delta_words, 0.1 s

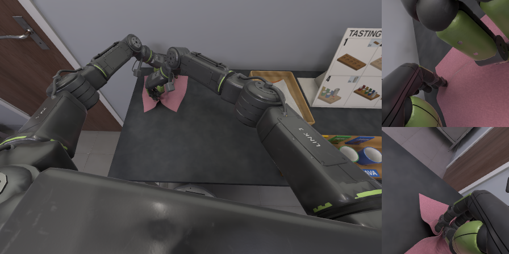R -143 498 439, 1 100 7, -100 0 7, 0, tips 15 57 117, 24 56 125, 3 55 123, -13 52 122, -28 55 109. L -124 521 604, 1 95 33, -100 2 -1, 89, tips 15 5 124, 21 -96 127, 4 -101 125, -12 -101 122, -28 -100 104. Base. Head 10 60. Camera 538, 0 87 50, 100 0 0

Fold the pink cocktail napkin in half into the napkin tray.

R right 0t506517488i496483491m502493497r500500500l500500500 L left 2 tipaway 0 close 12t500495500i500502498m500505500r500505500l500502501 B500500500 E500500
